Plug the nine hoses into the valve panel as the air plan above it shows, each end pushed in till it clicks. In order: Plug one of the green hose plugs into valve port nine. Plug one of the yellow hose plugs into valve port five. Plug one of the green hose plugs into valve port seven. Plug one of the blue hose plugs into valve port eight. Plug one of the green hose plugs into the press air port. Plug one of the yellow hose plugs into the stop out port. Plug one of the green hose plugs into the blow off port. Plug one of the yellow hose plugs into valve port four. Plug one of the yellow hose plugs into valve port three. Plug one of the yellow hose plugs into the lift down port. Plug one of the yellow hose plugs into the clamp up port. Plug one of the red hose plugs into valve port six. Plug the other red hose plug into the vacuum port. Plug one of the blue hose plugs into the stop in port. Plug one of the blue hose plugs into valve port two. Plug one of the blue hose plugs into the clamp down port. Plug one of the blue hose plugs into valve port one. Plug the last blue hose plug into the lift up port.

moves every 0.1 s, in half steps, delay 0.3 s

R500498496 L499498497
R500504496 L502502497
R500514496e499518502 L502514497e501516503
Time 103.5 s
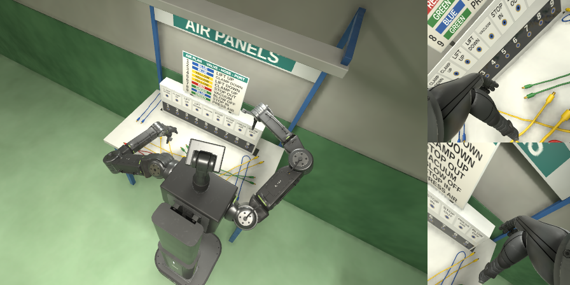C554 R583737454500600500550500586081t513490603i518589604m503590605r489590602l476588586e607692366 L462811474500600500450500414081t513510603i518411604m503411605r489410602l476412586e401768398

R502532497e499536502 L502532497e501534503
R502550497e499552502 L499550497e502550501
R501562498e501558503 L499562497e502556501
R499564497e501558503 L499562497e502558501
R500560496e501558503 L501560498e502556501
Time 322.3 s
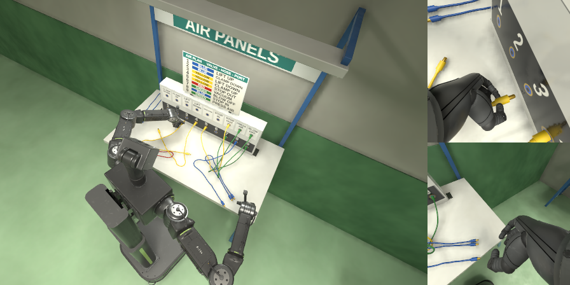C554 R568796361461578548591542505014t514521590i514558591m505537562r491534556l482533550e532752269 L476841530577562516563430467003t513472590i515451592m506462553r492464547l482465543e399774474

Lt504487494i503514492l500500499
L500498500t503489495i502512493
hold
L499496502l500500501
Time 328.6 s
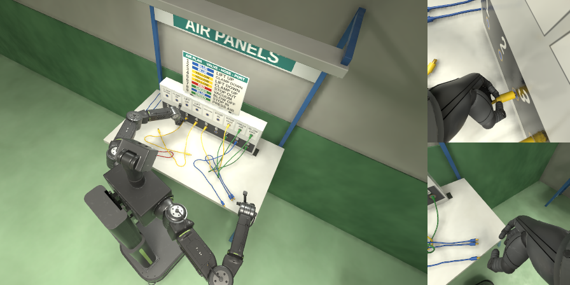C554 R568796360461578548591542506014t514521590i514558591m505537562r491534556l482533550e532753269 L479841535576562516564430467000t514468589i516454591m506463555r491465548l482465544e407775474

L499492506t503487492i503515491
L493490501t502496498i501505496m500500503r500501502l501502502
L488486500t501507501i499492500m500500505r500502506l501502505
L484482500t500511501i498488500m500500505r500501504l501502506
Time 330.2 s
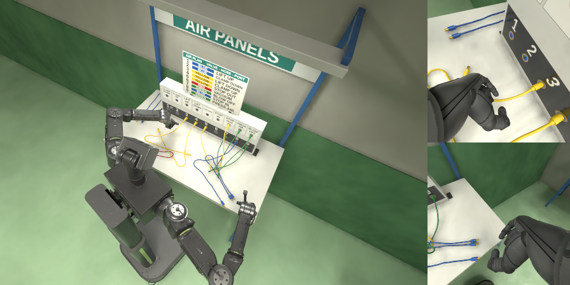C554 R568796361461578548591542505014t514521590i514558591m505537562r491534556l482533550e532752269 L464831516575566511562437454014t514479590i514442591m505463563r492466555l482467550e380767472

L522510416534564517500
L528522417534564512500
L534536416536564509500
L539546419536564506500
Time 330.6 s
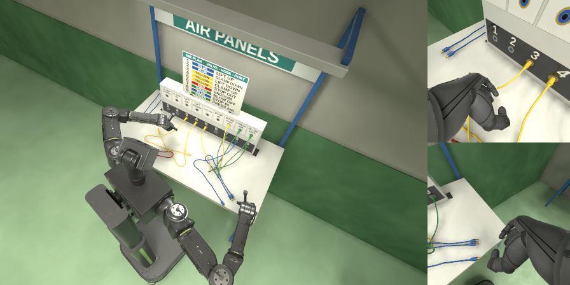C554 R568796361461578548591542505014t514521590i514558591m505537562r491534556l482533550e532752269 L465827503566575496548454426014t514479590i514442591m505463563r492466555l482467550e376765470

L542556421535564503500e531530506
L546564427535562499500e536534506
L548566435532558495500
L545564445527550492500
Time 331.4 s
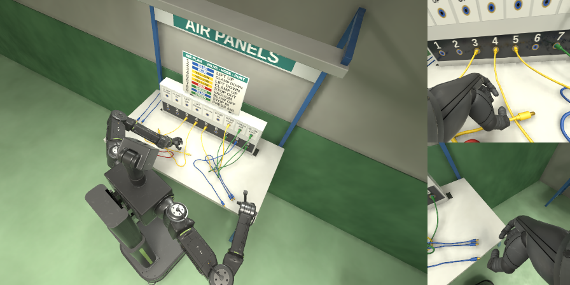C554 R568796361461578548591542505014t514521590i514558591m505537562r491534556l482533550e532752269 L479844477554583487485494401014t514479590i514442591m505463563r492466555l482467550e384774471

hold
L499498502500500500500
hold
hold
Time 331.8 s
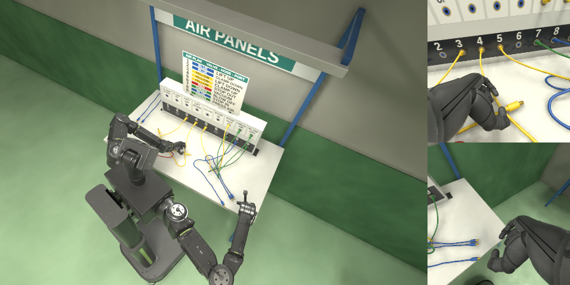C554 R568796361461578548591542505014t514521590i514558591m505537562r491534556l482533550e532752269 L482849473554583485472501404014t514479590i514442591m505463563r492466555l482467550e387778471

hold
L502504497497500501500
L507512495495500502500
L518522492489498503500
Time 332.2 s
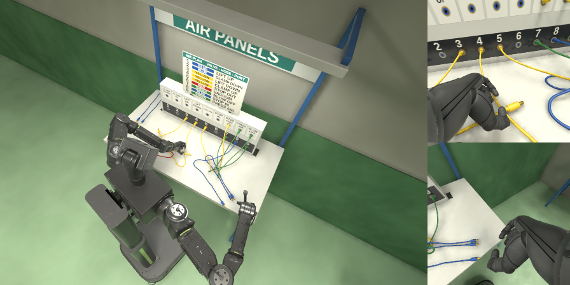C554 R568796361461578548591542505014t514521590i514558591m505537562r491534556l482533550e532752269 L482849474554583485472501404014t514479590i514442591m505463563r492466555l482467550e387778471

L524532490485498503500
L524534490485498503500
L518532492489498503500e533510502
L510524494
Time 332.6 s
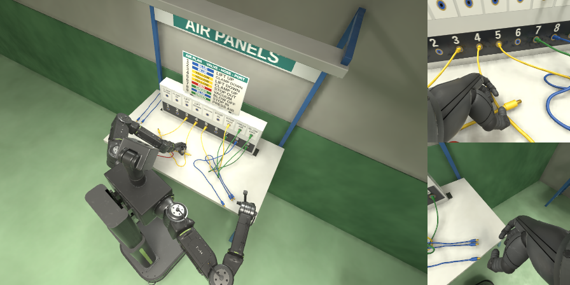C554 R568796361461578548591542505014t514521590i514558591m505537562r491534556l482533550e532752269 L484851473553583482473496404014t514479590i514442591m505463563r492466555l482467550e389779471

L506516497
L501510498
hold
hold
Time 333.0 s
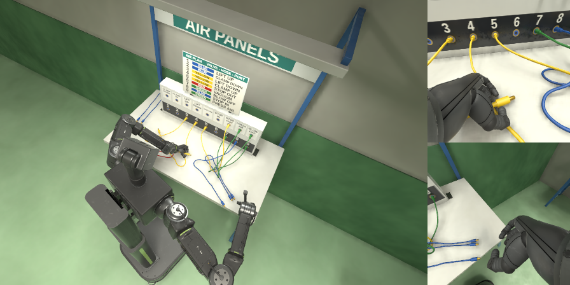C554 R568796361461578548591542505014t514521590i514558591m505537562r491534556l482533550e532752269 L488857472552582477474490404014t514479590i514442591m505463563r492466555l482467550e394781472

Lt500498500i500502500
Lt500495500i500504500
Li500504500
Li500505500
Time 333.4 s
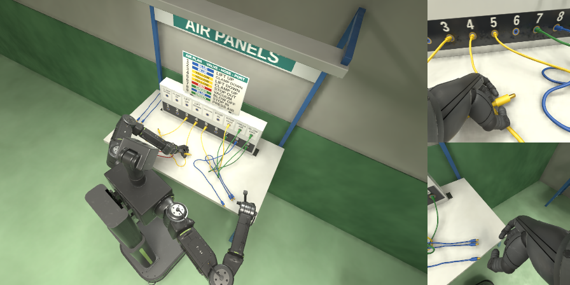C554 R568796361461578548591542505014t514521590i514558591m505537562r491534556l482533550e532752269 L488857472552582477474490404014t514479590i514442591m505463563r492466555l482467550e395782472

Li500505500
Lt500499500i500505500
Lt501498500i501505500
Lt500502500i500501500
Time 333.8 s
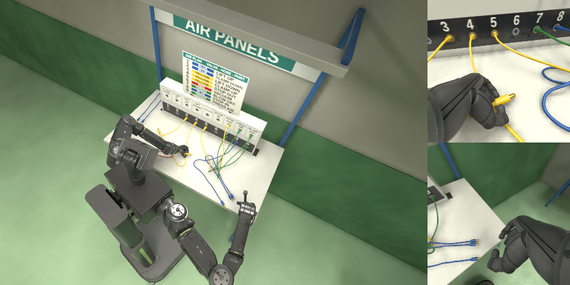C554 R568796361461578548591542505014t514521590i514558591m505537562r491534556l482533550e532752269 L488858472552582477474490404007t514475590i515447592m505463562r492466555l482467550e395782472

Lt501492496i502508495m500500499r500500499l500500499
Lt502483491i503516489m500500497r500500498l501500498
L498498499t503478487i504520486r500500498
L498488499m500500497r500500498l501500498
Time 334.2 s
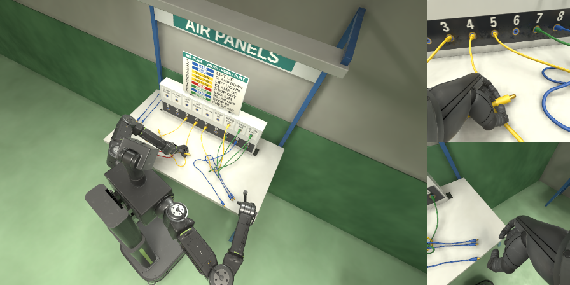C554 R568796361461578548591542505014t514521590i514558591m505537562r491534556l482533550e532752269 L488858472552582477474490404006t514475591i515450592m505463562r492466555l482467550e395782472

L498476499r500500498l500500498
L498458499t503479487i504520486m501500497r500500498
L498446499t503478487r500500498l500500498
L497446501
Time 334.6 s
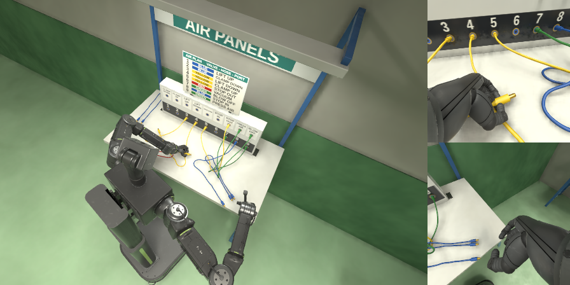C554 R568796361461578548591542505014t514521590i514558591m505537562r491534556l482533550e532752269 L488857471552582477474490404003t514472590i516451591m505463559r492466552l483467548e395782472

L497458501i505521485m500500498r500500498l501499498
L498474499
hold
Lt504478486m500500498r500499498l500500498
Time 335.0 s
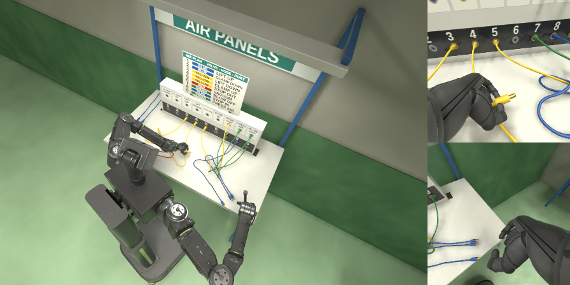C554 R568796361461578548591542505014t514521590i514558591m505537562r491534556l482533550e532752269 L488849471552582478474490404002t514472590i515451591m506463557r492466550l482467546e393778472

hold
hold
L491492516e496486503
L481486533
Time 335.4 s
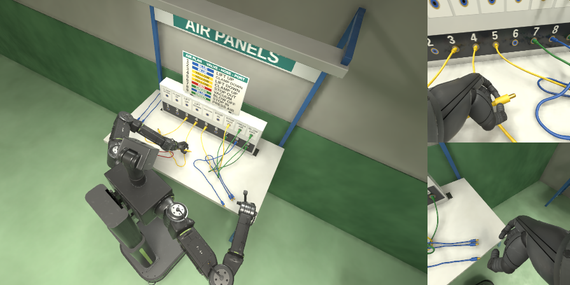C554 R568796361461578548591542505014t514521590i514558591m505537562r491534556l482533550e532752269 L488847471552582477474490404002t514472590i515451592m506463554r492465548l482466544e392777473

L466472564497498501500m500499499r499499499l500499500
L450462589
L438448607497494501500
L431438615495488502500e443444491
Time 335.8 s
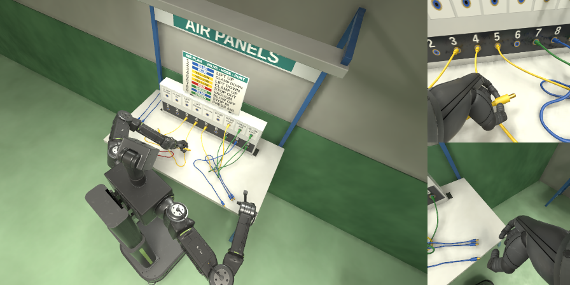C554 R568796361461578548591542505014t514521590i514558591m505537562r491534556l482533550e532752269 L486845475552582477474490404002t514472590i515451592m506463553r492465547l482466543e391775473

L431426610492480502500e449442489
L434418601486472504500
L447412578481460505500
L461410554475450504500
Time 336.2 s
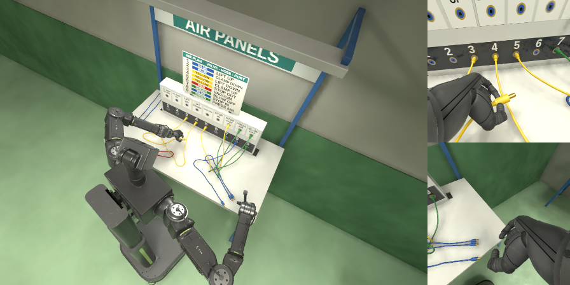C554 R568796361461578548591542505014t514521590i514558591m505537562r491534556l482533550e532752269 L476837493552582478478487403003t514472590i515451591m506462553r491464547l482465543e381767472

L481416526470442504500
L502426505468438500500
L518440492467434498500
L533448486468434496500e548478518
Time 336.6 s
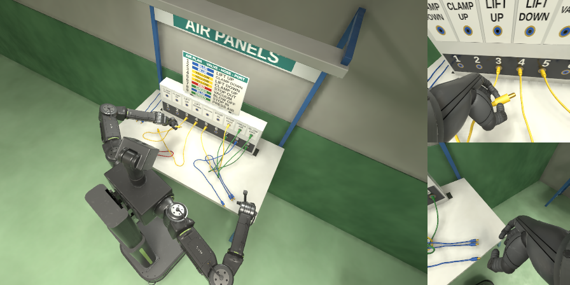C554 R568796361461578548591542505014t514521590i514558591m505537562r491534556l482533550e532752269 L468822506556581481502476403003t514472590i515451591m506462553r491464547l482465543e375759470

L544458488468434491500e560480520
L551464492470434488500e567478519
L556472499471434486500
L561476506473436483500
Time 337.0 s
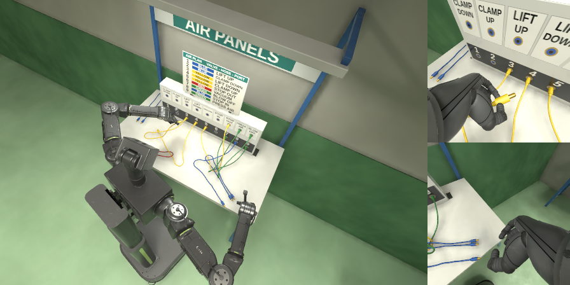C554 R568796361461578548591542505014t514521590i514558591m505537562r491534556l482533550e532752269 L471812505563576488536457417003t514472590i515451591m506462553r491464547l482465543e378756471

L564482517477440480500
L565488527480444479500
L557494541486456483500
L550498549491470488500
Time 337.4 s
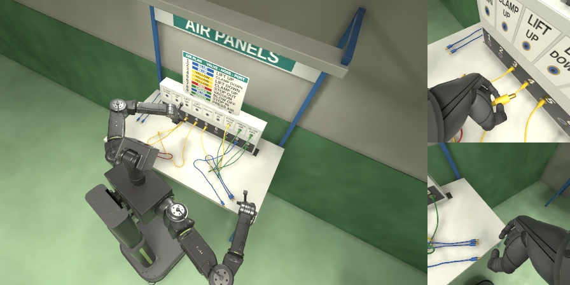C554 R568796361461578548591542505014t514521590i514558591m505537562r491534556l482533550e532753269 L481807506572569502558441444003t513472590i515451591m506462553r491464547l482465543e389753474

L542502556497484494500
L535504556
L524506548501498498500
L515504534e535500499
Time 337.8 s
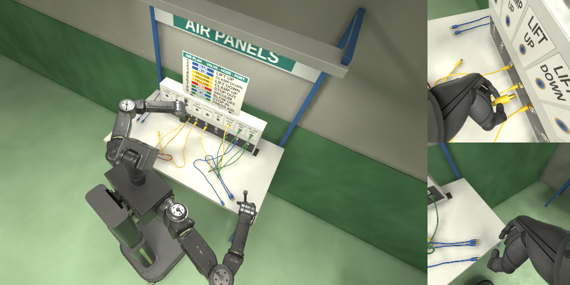C554 R568796361461578548591542505014t514521590i514558591m505537562r491534556l482533550e532753269 L491806514576563515564431465003t513472590i515451591m506462553r491464547l482465543e401754476

L505500519
hold
hold
L498500499
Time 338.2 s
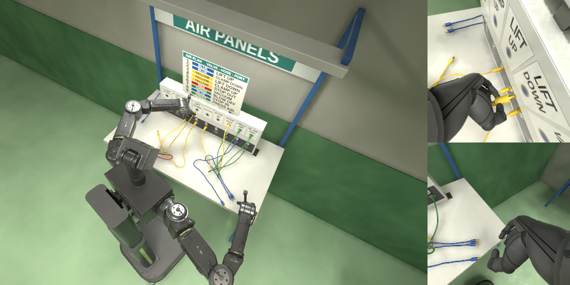C554 R568796361461578548591542505014t514521590i514558591m505537562r491534556l482533550e532753269 L496807522576563516564431467003t513472590i515451591m506462553r491464547l482465543e409755476

hold
hold
hold
hold
hold
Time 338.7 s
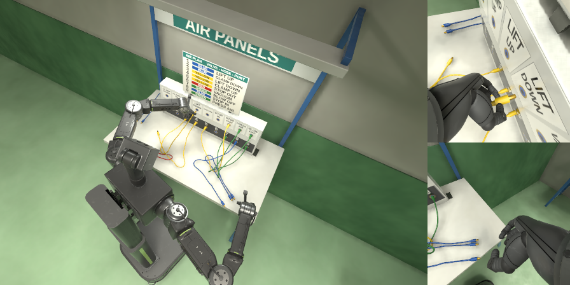C554 R568796361461578548591542505014t514521590i514558591m505537562r491534556l482533550e532753269 L496807522576562516564431466003t513472590i515451591m506462553r491464547l482465543e410754476

hold
hold
hold
hold
hold
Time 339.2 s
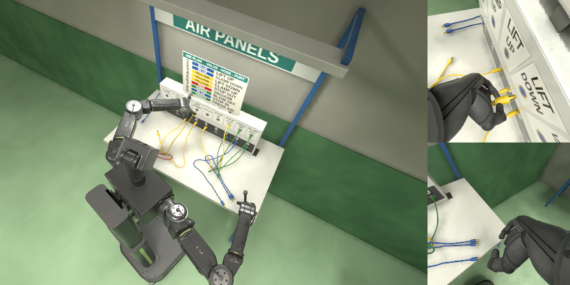C554 R568796361461578548591542505014t514521590i514558591m505537562r491534556l482533550e532753269 L496807522576562516564431466002t512471590i515451591m506462553r491464547l482465543e410755476

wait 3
L497498501
L497498505
L500498509
L500500512
L502500513
L503498511
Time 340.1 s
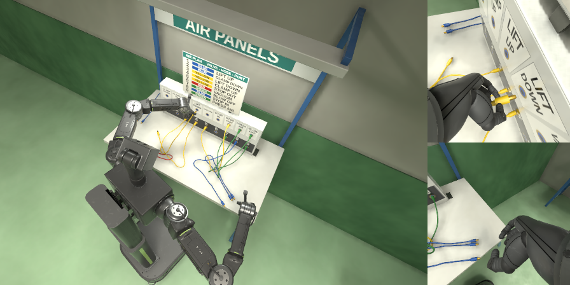C554 R568796361461578548591542505014t514521590i514558591m505537562r491534556l482533550e532753269 L496807523576563516564431466002t512471590i515451592m506462553r491464547l482465543e410755476

L503498511
L503498511
L505498512
hold
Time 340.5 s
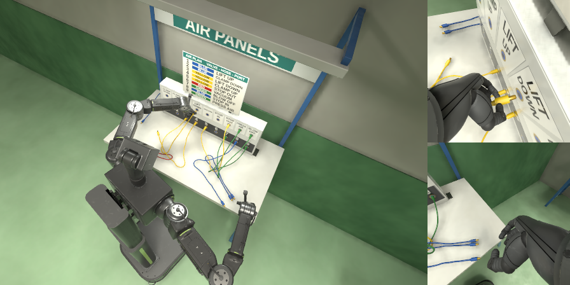C554 R568796361461578548591542505014t514521590i514558591m505537562r491534556l482533550e532753269 L497807525576563516564431466002t512471590i515451592m506462553r491464547l482465543e412755476

hold
hold
hold
L499496502t506479487
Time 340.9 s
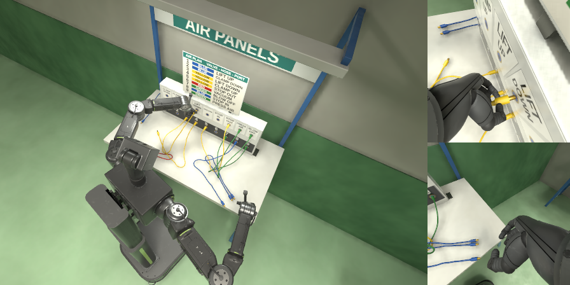C554 R568796361461578548591542505014t514521590i514558591m505537562r491534556l482533550e532753269 L498807527576563516564431466002t512471589i515451592m506462553r491464547l482465543e414755476

L503494504
L503490506
L503488506
L503490506
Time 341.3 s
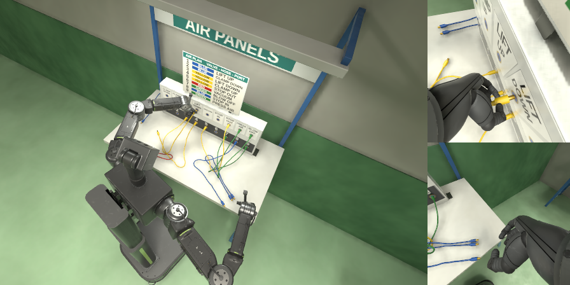C554 R568796361461578548591542505014t514521590i514558591m505537562r491534556l482533550e532753269 L498807527576562516564431466002t512471590i515451592m506462553r491464547l482465543e414755476

L505492507
L507494508
L503496506t504478486i505522484
hold
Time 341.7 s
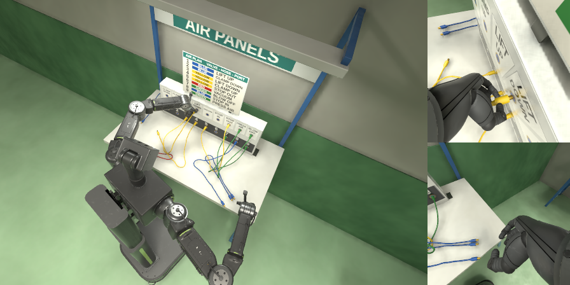C554 R568796361461578548591542505014t514521590i514558591m505537562r491534556l482533550e532753269 L498806527576563516564431466003t513471590i515451592m506462553r491464547l482465543e415755476

hold
hold
L500498500t505480488i505521485m500500501r500500501
L498500499t504488494i503513492m500501504r500501502l500500502
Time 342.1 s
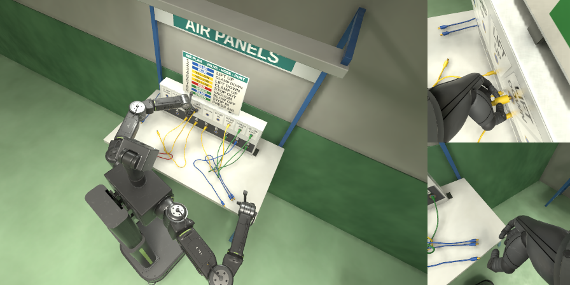C554 R568796361461578548591542505014t514521590i514558591m505537562r491534556l482533550e532753269 L498806528576563516564431467002t513471590i515451592m506462553r491464547l482465543e416755475

L497502494t502499499i500501498m500501507r500501504l501501506
L495502488t502504501i500495500m500502507r500501507l500501504
L491502483500500500500t501504501i499495500m500500506
L488502480t501504501i500496500r500501504l500500501
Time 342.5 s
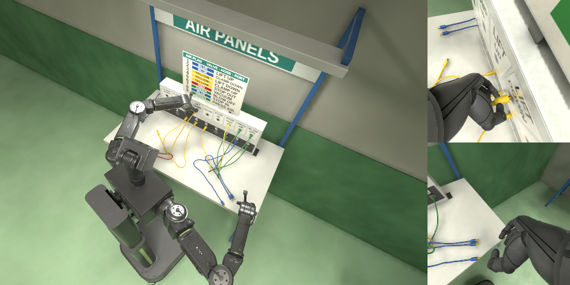C554 R568796361461578548591542505014t514521590i514558591m505537562r491534556l482533550e532753269 L498806528576563516564431466003t513471590i515451592m506462554r491465548l482465543e415755476

Lt500502500r500500502l500500501
Lt500500499i500500499l500500501
Lt500499500i500501500l500500501
Lt500497500i500503500l501501502
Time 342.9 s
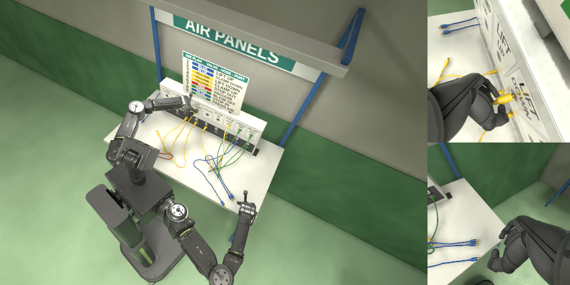C554 R568796361461578548591542505014t514521590i514558591m505537562r491534556l482533550e532753269 L498806526576563516564431466009t515476591i514445592m506463562r491466555l482466548e413755476

Lt500495500i500505500
Lt500496500i501505500
L497498498i501505500
Li501505500
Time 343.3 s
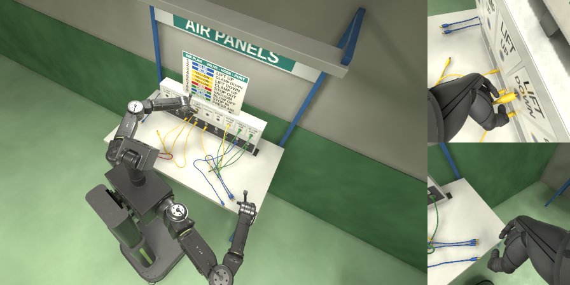C554 R568796361461578548591542505014t514521590i514558591m505537562r491534556l482533550e532753269 L497806525576563516564431466008t515475591i515446592m506463562r491466556l482467549e412755476

Lt500499500i500505500
L498498499t500499498i500503498
Lt501493495i502508494m500500498r500500498l500500498
Lt502486492i503513491m500500497
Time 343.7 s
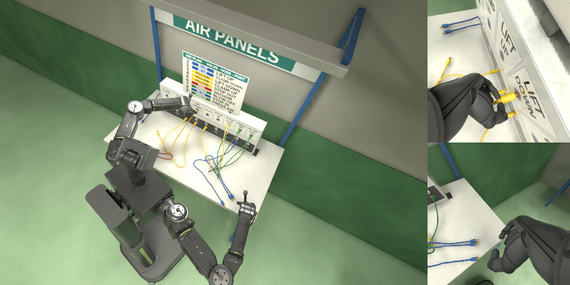C554 R568796361461578548591542505014t514521590i514558591m505537562r491534556l482533550e532753269 L497806525576563516564431466002t515472591i516451592m506463562r491466556l482467550e412755476

Lt502483490i503516489r500500497l501500498
Lm500500497l501499498
L501496503t502486492i503513491m500500497r500500498
L502496508t503485492i503514491r500500498l500500498
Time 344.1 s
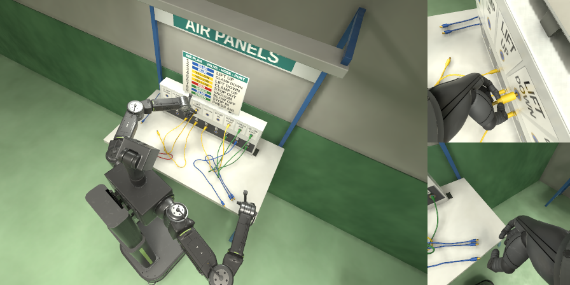C554 R568796361461578548591542505014t514521590i514558591m505537562r491534556l482533550e532753269 L497806525576563516564431466002t515472590i516452592m506463561r491466554l482467549e412755476

L505496512t502487493i502512492m500500498r500500498l500500498
L507496516t503485492i503514491m500500498r500500498
L512498520t503484490i504516489m500500498r500500498l500500498
L511498525m500500498r500499498l500499498
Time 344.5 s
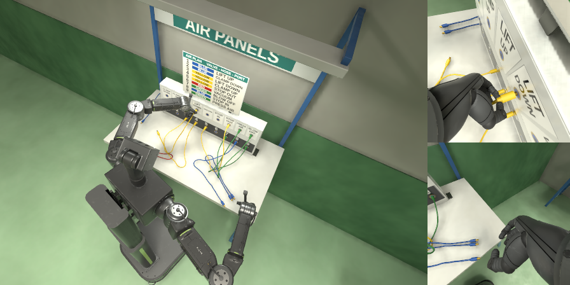C554 R568796361461578548591542505014t514521590i514558591m505537562r491534556l482533550e532753269 L498806525576563516564431466000t514469589i516455591m506462557r492466552l482467547e413755476

Lm500500498r500499498
Lm500500498r500499498
hold
hold
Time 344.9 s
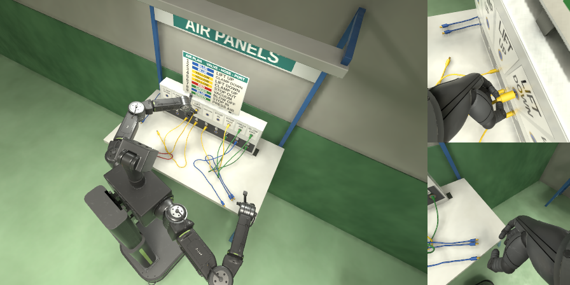C554 R568796360461578549591542506014t514521590i514558591m505537562r491534556l482533550e532753269 L498806525576563516564431467000t514468589i516455591m506462555r492466550l482466544e415756476

hold
R503504515500502496500 L499494506t503486492i503514491
R509512528500504491500 L491492500t501495497i501504497m500501504r500500501l500500502
R517534544503508483500 L487488499t500507500i499492500m499500505r500501503l500501503
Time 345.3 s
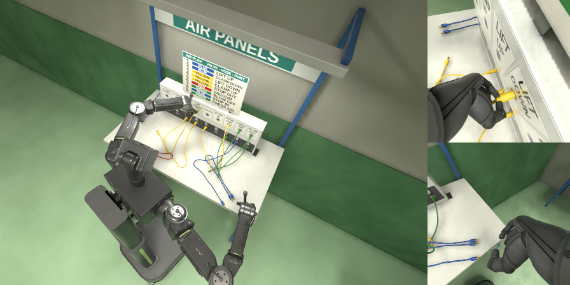C554 R568796360461578548591542505014t514521590i514558591m505537562r491534556l482533550e532753269 L499806526576563516564431467000t514468589i516455591m506462553r492464548l482466543e416756476

R522554551504510477500 L484486500t500511502i498488501m499502507r500502506l500501506
R522572547505510475500 L474480497t500512502i498488500m500501504r500501506
R519582536504508477500 L464476487501500498500t500506501m500501503e464482503
R515574522503506483500 L452476466i500498500m500499502r500500502
